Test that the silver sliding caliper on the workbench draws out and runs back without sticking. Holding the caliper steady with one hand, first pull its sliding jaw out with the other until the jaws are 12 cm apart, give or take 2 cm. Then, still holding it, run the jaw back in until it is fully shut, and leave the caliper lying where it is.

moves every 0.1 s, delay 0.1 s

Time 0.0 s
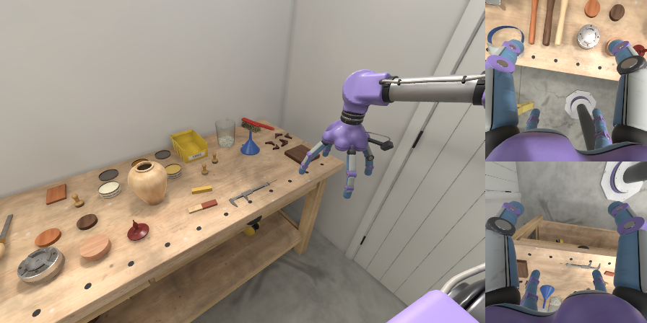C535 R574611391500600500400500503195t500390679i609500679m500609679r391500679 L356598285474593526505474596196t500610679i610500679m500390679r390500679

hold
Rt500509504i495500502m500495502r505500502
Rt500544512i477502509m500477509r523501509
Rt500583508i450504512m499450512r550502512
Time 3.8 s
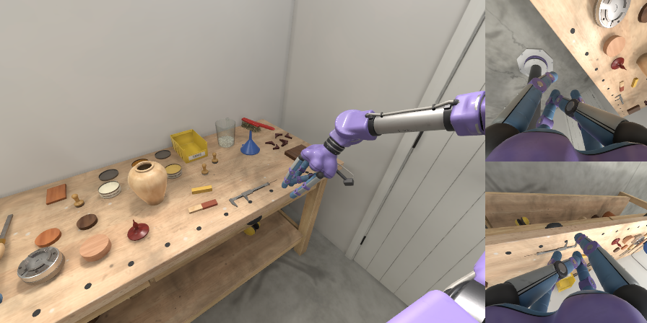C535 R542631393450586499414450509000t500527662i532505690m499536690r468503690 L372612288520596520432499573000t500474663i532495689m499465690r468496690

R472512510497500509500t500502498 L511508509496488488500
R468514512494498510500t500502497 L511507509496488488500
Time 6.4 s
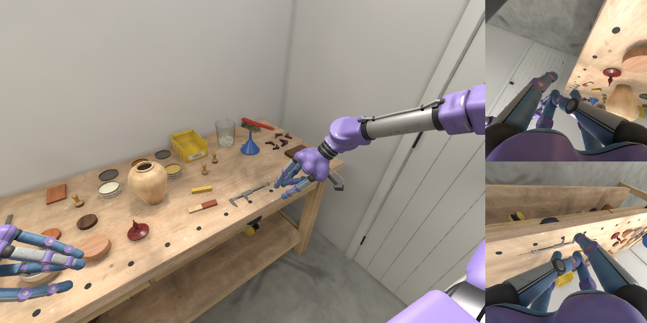C535 R537633394446584502417446510000t500527661i532505690m499536690r468503690 L393623313565571525426567503000t500474662i532495689m499465690r468496690

Lt500499499
R501499501
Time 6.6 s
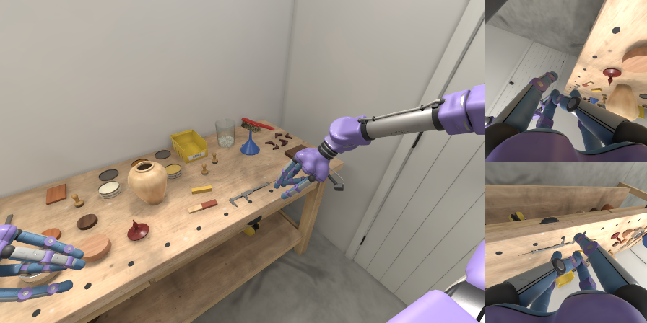C535 R537633394446584502417446510000t500527661i532505690m499535690r468503690 L393623313565571525426567503000t500474662i532495689m499465690r468496690

R503498501 Lt500496496
R504497502500501501500 Lt500495495
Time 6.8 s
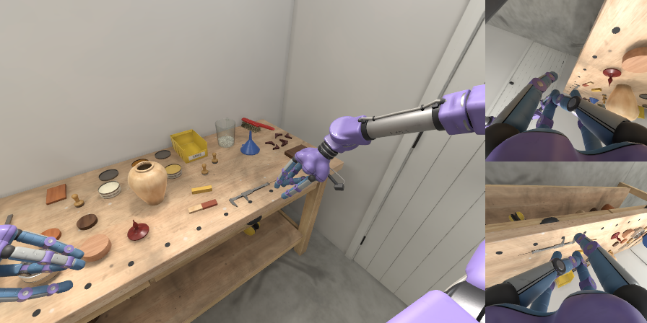C535 R537633394446584503417446510000t500527661i532505690m499535690r468503690 L393623313565571525426567503000t500475662i532495689m499465690r468496690

R505497502500501502500m500498500 Lt500495495
R506497503 Lt500495495
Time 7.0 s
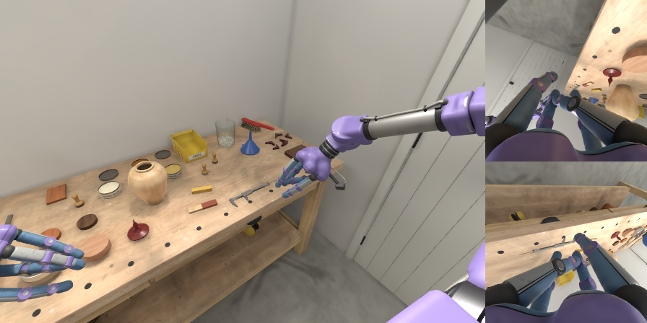C535 R538632395445583503417445511000t500527661i532505690m499535690r468503690 L393623313565571525426567503000t500474661i532495689m499465690r468496690

R507496504501501502500m500497500
R507495504m500496499 Lt500495495
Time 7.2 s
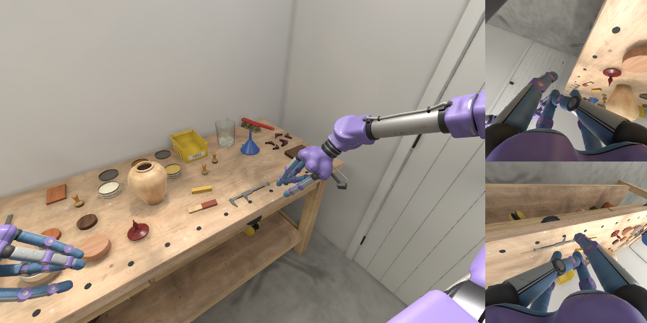C535 R540632395444583503418444511000t500527661i532505690m499536690r468503690 L393623313565571525426567503000t500473661i532495689m499465690r468496690

R509495504500501502500t500501499 Lm500502499
R510495504500501502500t500504497m500498499
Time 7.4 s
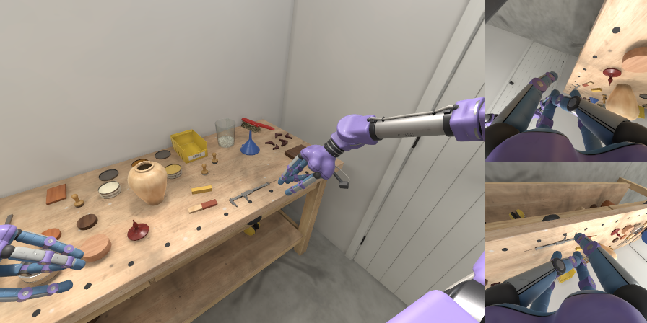C535 R541630396443582504419443512000t500526662i532505690m499536690r468503690 L393622313565571525426567503000t500473661i532495689m499465690r468496690

R511496504501501503500m500497499
R511497504501501503500t500501499 Lm500501500
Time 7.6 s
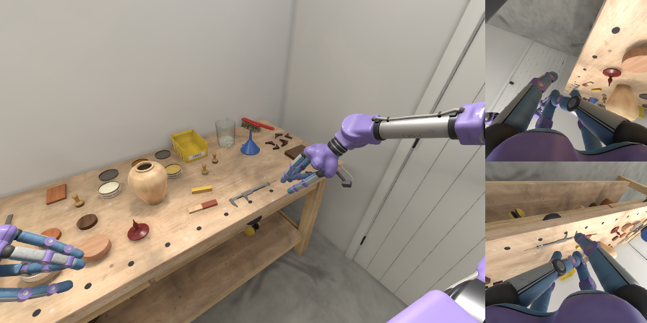C535 R544629397441581505420441512000t500527661i532505690m499536690r468503690 L393623313566571525426567503000t500472660i532495689m499465690r468496690

R511497505500502503500t500501499m500498500 Lm500499500
R511498505500502503500 Lm500501500
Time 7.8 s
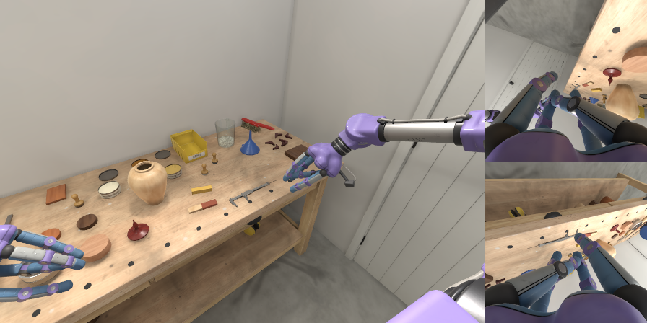C535 R546629398440579506422439512000t500528661i532505690m499536690r468503690 L393623313565571525426567503000t500471659i532495689m499464690r468496690

R512499504500502503500t500502498 Lm500501500
R512500504500502503500m500496499 Lm500506499
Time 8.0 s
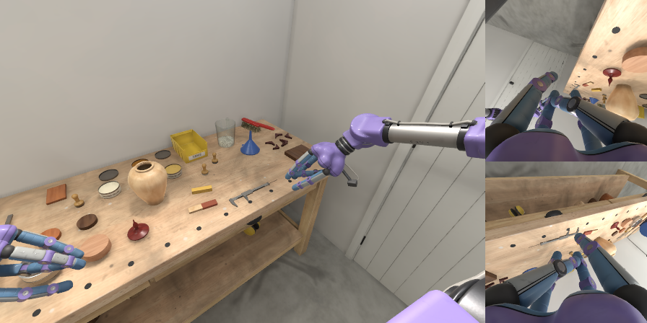C535 R548628399438578507423438514000t500527661i532505690m499537691r468503690 L393623313566571525426567503000t500471658i532495689m499463690r468496690

R511501504500502503500 Lt500500499m500505499
R510503504500501503500 Lt500501500m500501500
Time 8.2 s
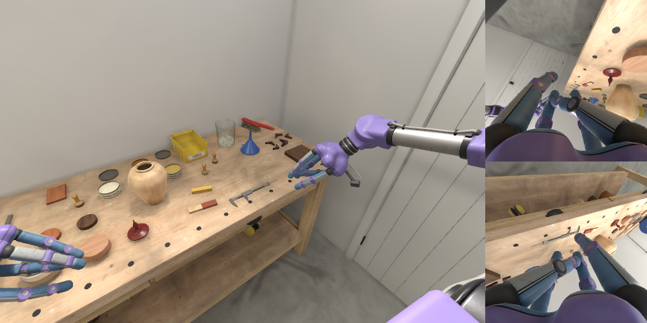C535 R551628400436577508425436515000t500527661i532505690m499536690r468503690 L393623313566571525426567503000t500471658i532495689m499463690r468496690

R508505504500501503500t500501499 Lt500499500m500501500
R507506504499502503500 Lt500499500m500501500
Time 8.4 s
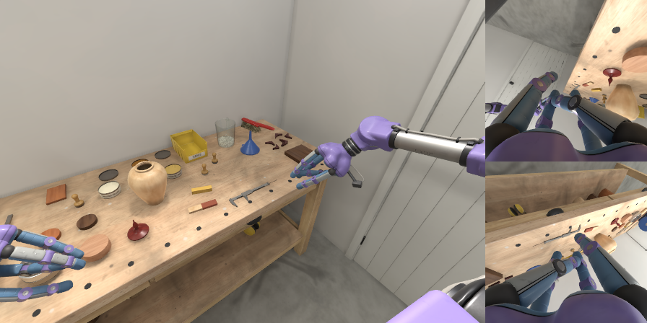C535 R553629401434575508427434515000t500527661i532505690m499536690r468503690 L393623313565571525426567503000t500472659i532495689m499463690r468496690

R506507503499502503500m500498499
R504509503499501503500t500501499 Lm500503499
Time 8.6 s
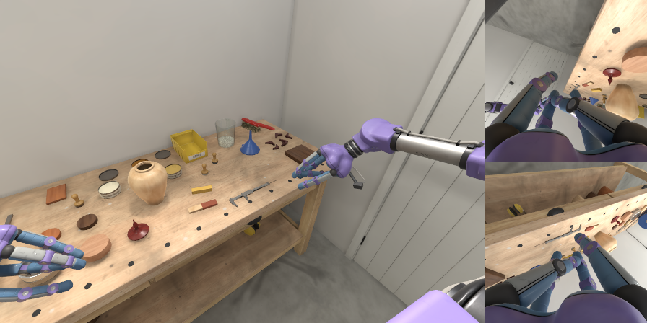C535 R554630402433573509428432517000t500527661i532505690m499535690r468503690 L393623313565571525426567503000t500471660i532495689m499462691r468496690

R502511504499501503500
R499512504498501503500m500501500
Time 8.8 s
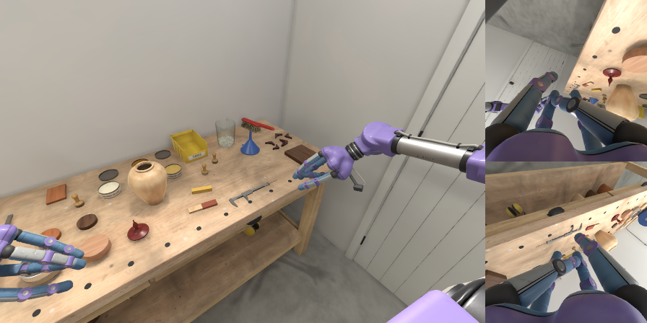C535 R555632402431572509430430518000t500527661i532505690m499535690r468503690 L393623313565571525426567503000t500472660i532495689m499463690r468496690

R496513505497500502500m500498500 Lt500500501m500502500
R493513505497500503500m500497500 Lm500506499
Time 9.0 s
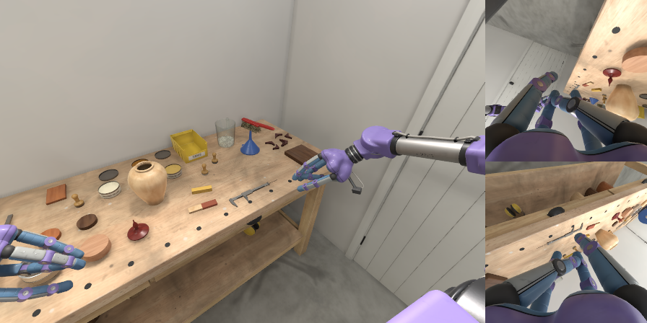C535 R555635403430571510432430520000t500527661i532505690m499536690r468503690 L393623313565571525426567503000t500471659i532495689m499464690r468496690

R491514506496499504500t500501499m500496500 Lt500499499
R487516507495497503500m500498500 Lt500498498m500503500
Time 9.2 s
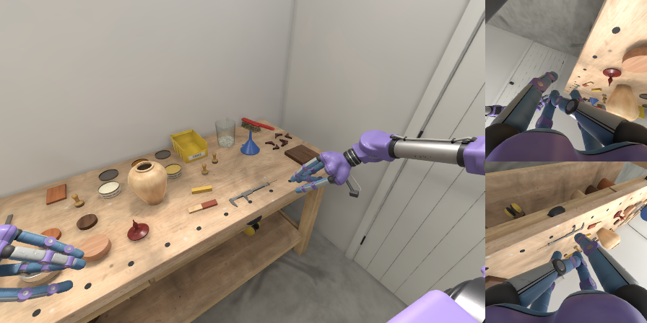C535 R553637403429570512433428521000t500527661i532505690m499536690r468503690 L393622313565571525426567503000t500472660i532495689m499464690r468496690

R481519509494496504500m500496499 Lm500503500
R473526510493495505500t500501499m500496499 Lt500499499m500503499
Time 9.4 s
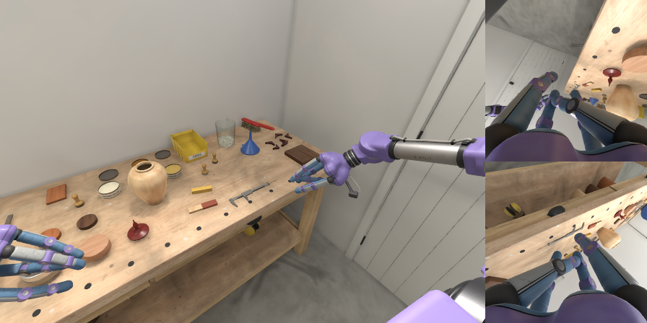C535 R553637403429569512433428521000t500527661i532505690m499536690r468503690 L393623313565571525426567503000t500472660i532495689m499463691r468496690

R463532512492495506500
R452537513490494507500
R441542514489494507500 Lm500502499
R429546516488493508500t500501499
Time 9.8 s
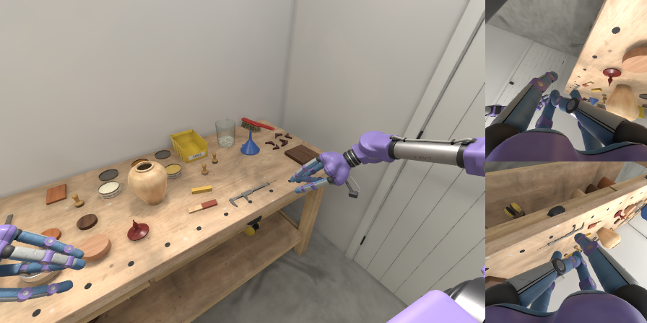C535 R553637403429570512433428521000t500527661i532505690m499535690r468503690 L393623313565571525426567503000t500471660i532495689m499464690r468496690

R417550517487492508500
R404553517486491509500
R391556518485490509500t500500499m500498499
R378558519484489509500
R365560519483488509500t500499500
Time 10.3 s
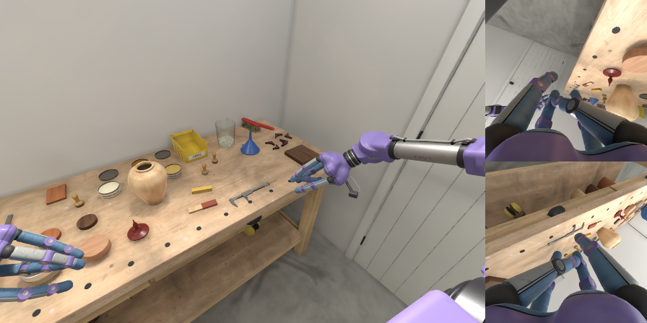C535 R553637403429570512433428521000t500527661i532505690m499535690r468503690 L393623313565571525426567503000t500471660i532495689m499464690r468496690

R353561519483487509500t500502499m500501500
R341561519482486509500t500503498m500501501 Lt500499499m500502500
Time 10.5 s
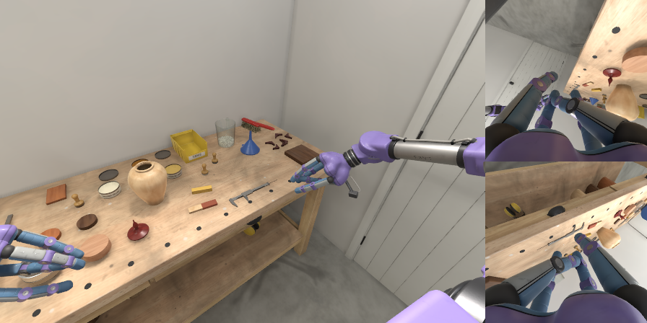C535 R553637403429570512433428521000t500526661i532505690m499534689r468503690 L393623313565571525426567503000t500471660i532495689m499464690r468496690

R330562519481485509500t500503498
R319561519481484509500t500501499
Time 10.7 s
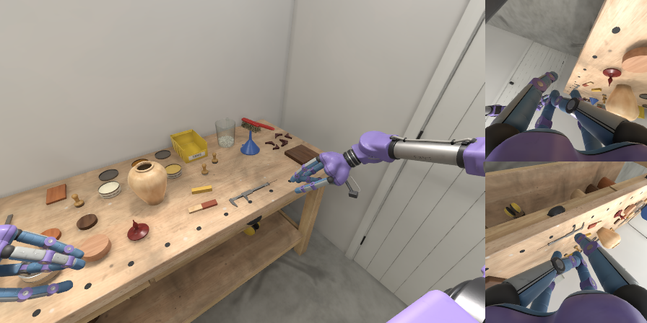C535 R553637403429570512433428521000t500527661i532505690m499536690r468503690 L393623313565571525426567503000t500471659i532495689m499464690r468496690

R309561518480483509500m500496499 Lm500502500
R300561518480482508500m500494499
R292560518479481508500t500500501m500495499
R286560517479480508500
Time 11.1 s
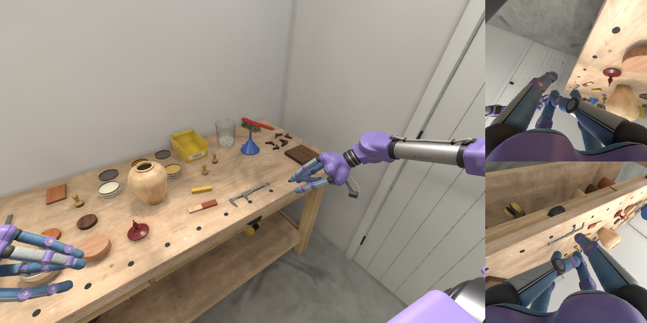C535 R553637403429570512433428521000t500527661i532505690m499536690r468503690 L393623313565571525426567503000t500471660i532495689m499463690r468496690

R280559517t500501499 Lm500504499
R276559516479479508500t500504497
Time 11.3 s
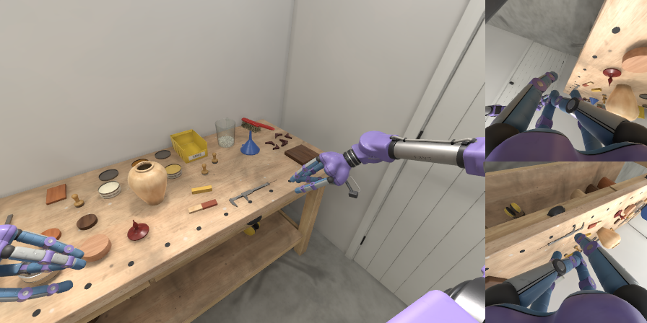C535 R553637403429570512433428521000t500526662i532505690m499536690r468503690 L393623313565571525426567503000t500471660i532495689m499463691r468496690

R273558516
R271558516t500502498 Lm500502500
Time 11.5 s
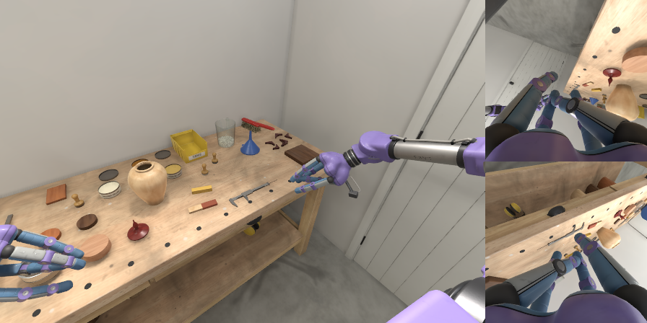C535 R553637403429570512433428521000t500527661i532505690m499536690r468503690 L393623313565571525426567503000t500471660i532495689m499464690r468496690

Rt500503498 Lm500502500
Rt500502498m500496499
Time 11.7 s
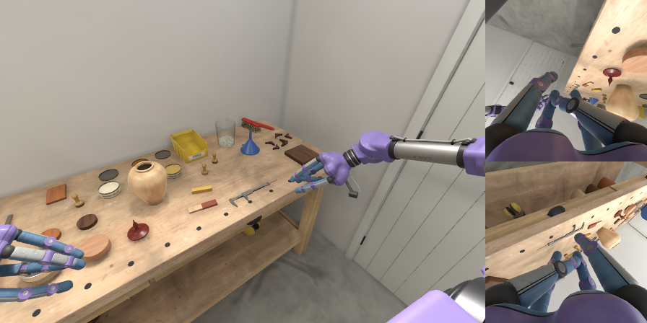C535 R553637403429570512433428521000t500528661i532505690m499536690r468503690 L393623313565571525426567503000t500471660i532495689m499463691r468496690

Lm500505499
Rt500499500
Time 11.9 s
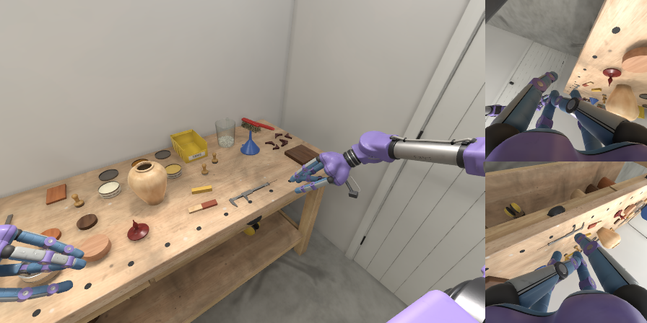C535 R553637403429570512433428521000t500528660i532505690m499536690r468503690 L393623313565571525426567503000t500472660i532495689m499462691r468496690

Rt500501498m500497499
hold
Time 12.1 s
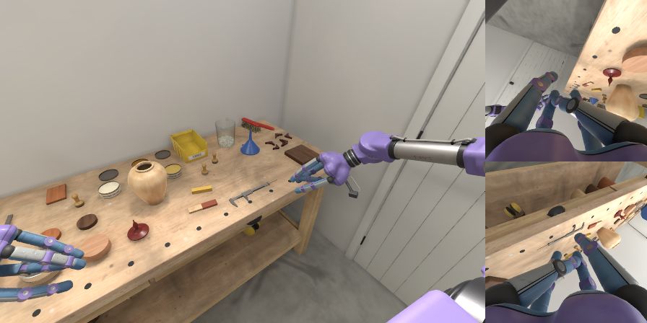C535 R553637403429570512433428521000t500527661i532505690m499536690r468503690 L393623313565571525426567503000t500472660i532495689m499463691r468496690

Rt500504496
Rt500505495m500499500 Lt500499499
Rt500505495 Lm500504499
hold
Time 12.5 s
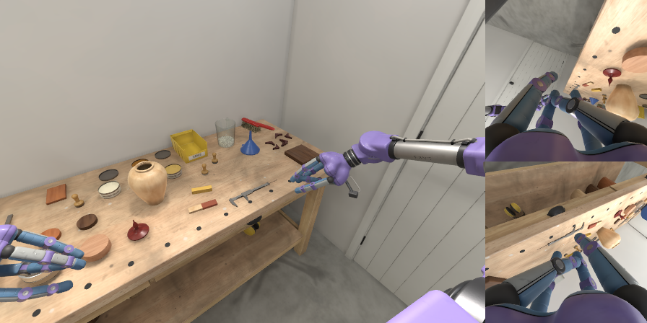C535 R553637403429570512433428521000t500528659i532505690m499536690r468503690 L393623313565571525426567503000t500472660i532495689m499463690r468496690

Rt500500499m500498499 Lt500500499
Lm500502499
R500500500500500500500
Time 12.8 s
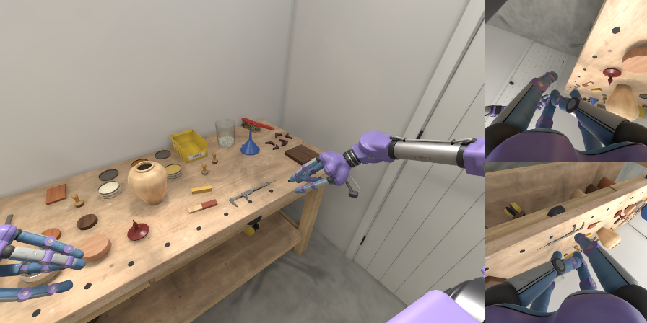C535 R553637403429570512433428521000t500529659i532505690m499537690r468503690 L393623313565571525426567503000t500472660i532495689m499464690r468496690

Rt500501500m500494499 Lt500497497
Rm500493499 Lt500498499m500499500
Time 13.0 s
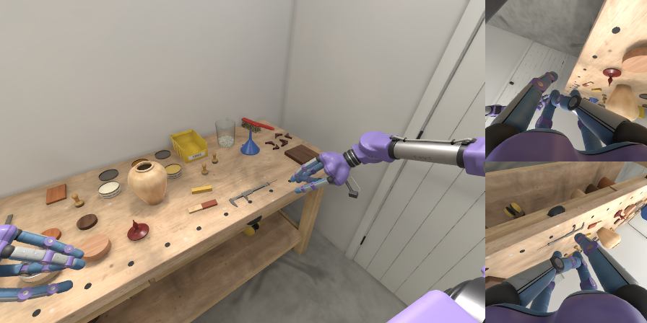C535 R553637403429570512433428521000t500528659i532505690m499536690r468503690 L393623313565571525426567503000t500472660i532495689m499465690r468496690

Lm500498501
Rt500501500m500498500 Lt500498498
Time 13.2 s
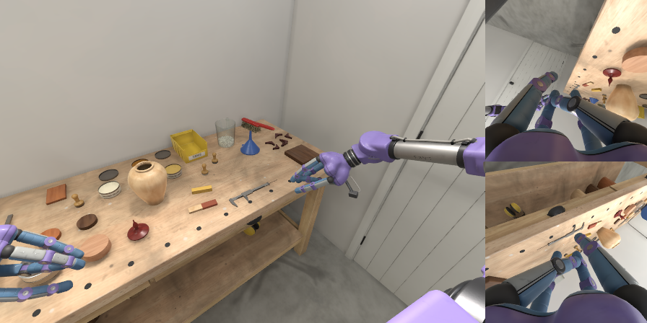C535 R553637403429570512433428521000t500528660i532505690m499534690r468503690 L393623313565571525426567503000t500471659i532495689m499463690r468496690

R500499499t500500499 Lt500499499
R501497496500499500500t500500499 Lm500503500
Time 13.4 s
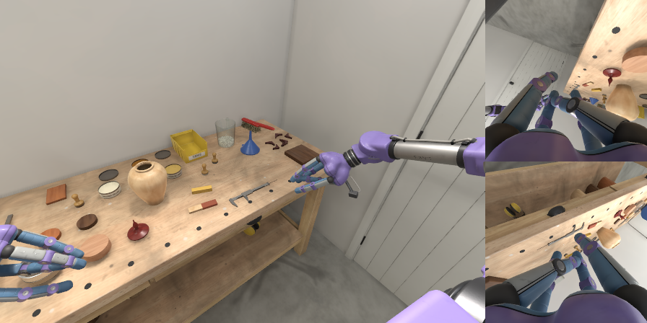C535 R553637403429570512433429521000t500528661i532505690m499536690r468503690 L393623313565571525426567503000t500471659i532495689m499461691r468496690

R498498494500498501500t500501498m500497499 Lt500501502m500504499
R492505492499499503500t500501499 Lm500505499
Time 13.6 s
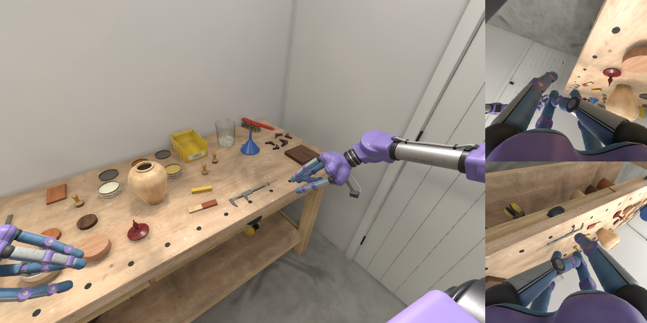C535 R553636402429569511433428520000t500527660i532505690m499536690r468503690 L393623313565571525426567503000t500471659i532495689m499461691r468496690

R487511490497500505500 Lt500499499m500506499
R486514489497501507500m500499500 Lt500498498m500504499
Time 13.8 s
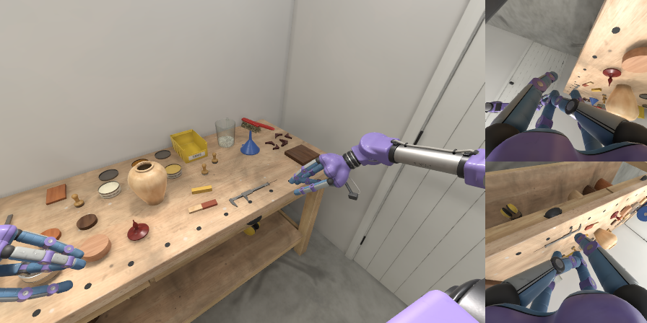C535 R551637400427568510435427521000t500527660i532505690m499535690r468503690 L393623313565571525426567503000t500472660i532495689m499463690r468496690

R486515488497500508500
R484514488496500508500 Lm500505499
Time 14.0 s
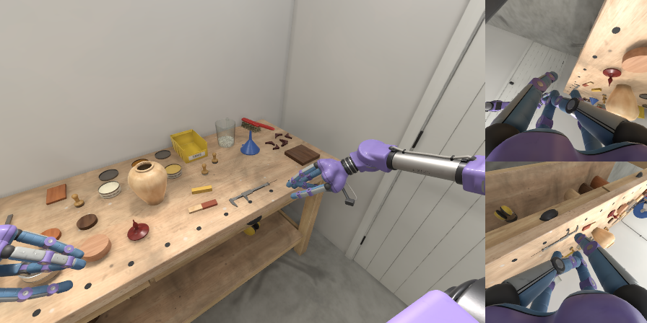C535 R548640397424564510439424523000t500527660i532505690m499536690r468503690 L393623313565571525426567503000t500472660i532495689m499463690r468496690

R481513488496500508500 Lm500503500
R475510491498499507500
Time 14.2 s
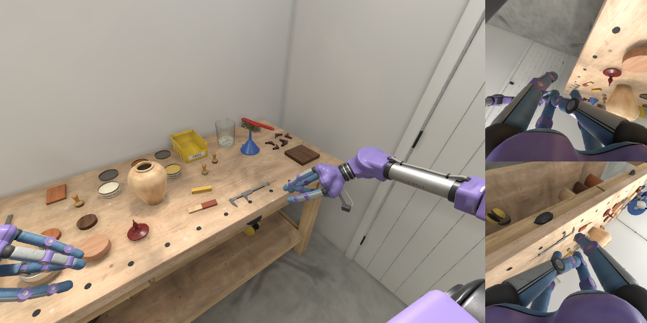C535 R544643395420559508444421525000t500527660i532505690m499536690r468503690 L393622313565571525426567503000t500471660i532495689m499463690r468496690

R470507494499498504500 Lm500505499
R468504500498497501500 Lm500504499
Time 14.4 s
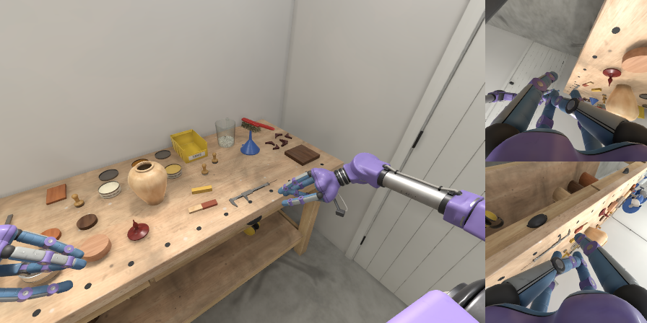C535 R539645393417556507448419526000t500527660i532505690m499536690r468503690 L393623313565571525426567503000t500472660i532495689m499462691r468496690

R468503504498496498500t500502499m500497500 Lt500499499
R468504508497495496500 Lm500504499
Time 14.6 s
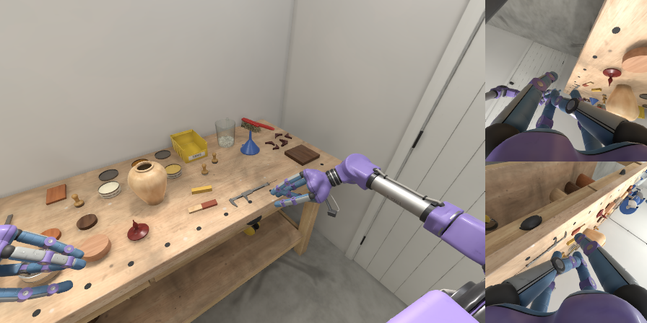C535 R532646393417556503447419526000t500527660i532505690m499536690r468503690 L393623313565572525426567503000t500472660i532495689m499463691r468496690

R468505511497495496500m500495499
R466506516497495496500t500501499m500496499
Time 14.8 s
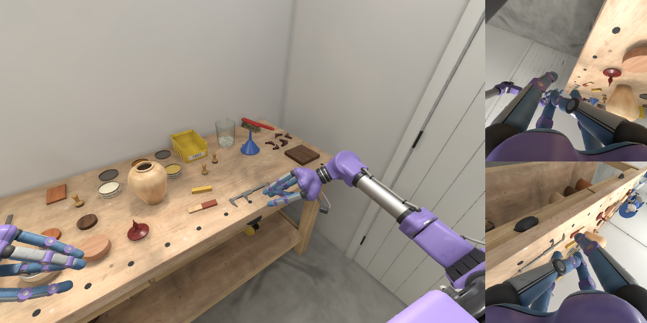C535 R525647395418558499444421525000t500528661i532505690m499538691r468503690 L393623313565572525426567503000t500472660i532495689m499463691r468496690

R466508520497494495500m500495498
R464509523497494495500m500496499 Lm500503499
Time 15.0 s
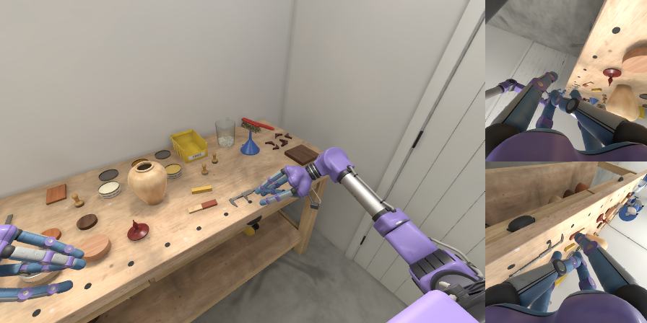C535 R518648398420560494441423525000t500528660i532505690m499537691r468503690 L393623313565572525426567503000t500472660i532495689m499463690r468496690

R461509521497495495500
R461509516498496496500m500499500
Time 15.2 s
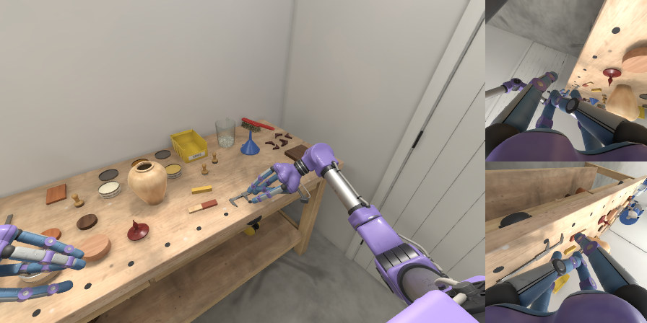C535 R510650403422562489437426524000t500528660i532505690m499536690r468503690 L393623313565572524426567503000t500472660i532495689m499464690r468496690

R466507510m500498499 Lm500501500
R475506505m500497499 Lt500500499
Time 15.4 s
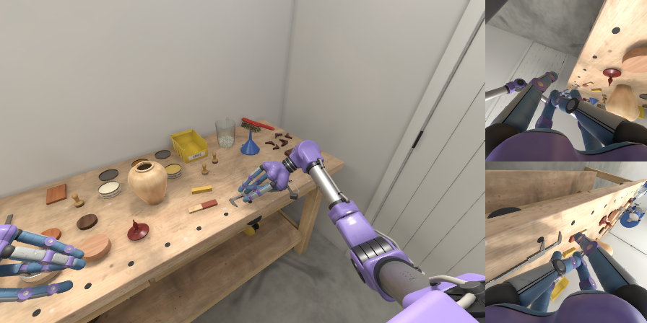C535 R502652406424563486435428523000t500528660i532505690m499536690r468503690 L393623313565572524426567503000t500472660i532495689m499464690r468496690

R485504502m500498499
R491502502
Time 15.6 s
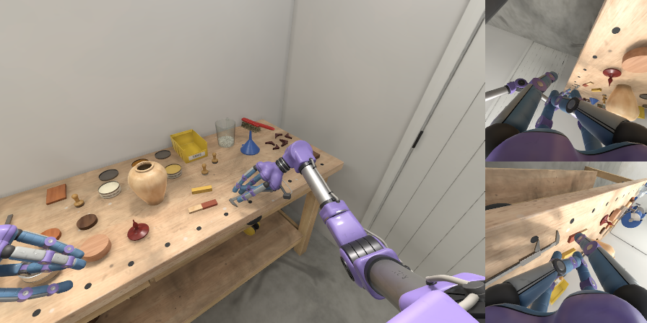C535 R497654406424564486435428523000t500528660i532505690m499536690r468503690 L393623313565572525426567503000t500472660i532495689m499463690r468496690

Lt500498498m500502499
Lt500499499m500502499
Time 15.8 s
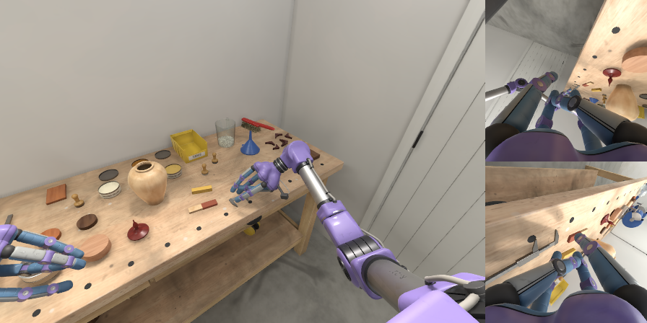C535 R495654407424564486435428523000t500528660i532505690m499536690r468503690 L393623313565572525426567503000t500472660i532495689m499463690r468496690

hold
Rt500501499m500498500 Lt500499499m500504500
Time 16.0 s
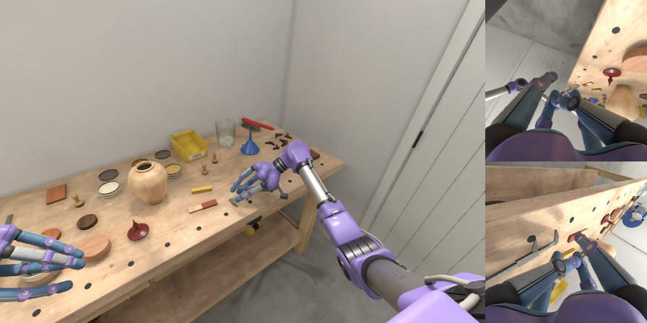C535 R495654407424564486435428523000t500528660i532505690m499536690r468503690 L393623313565571525426567503000t500472659i532495689m499464690r468496690

R500501499 L500500501t500498499m500504500
R501503497 L502501503499499499500
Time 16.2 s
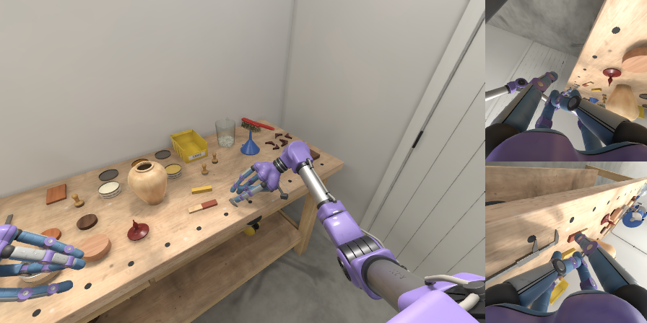C535 R496654407424564486435428523000t500528660i532505690m499536690r468503690 L393623313565571525426567503000t500472659i532495689m499464690r468496690

R503506496500499499500 L504501506497497497500t500497498
R504510495 L507503511495494494500t500499499
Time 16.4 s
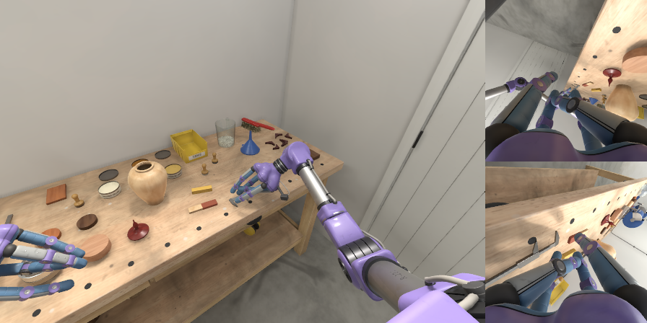C535 R496655406425564486434428523000t500528660i532505690m499536690r468503690 L394623314566571525427568501000t500472660i532495689m499463691r468496690

R502514495500499500500 L509504516494492492500m500504499
R500517497 L512505520492490490500
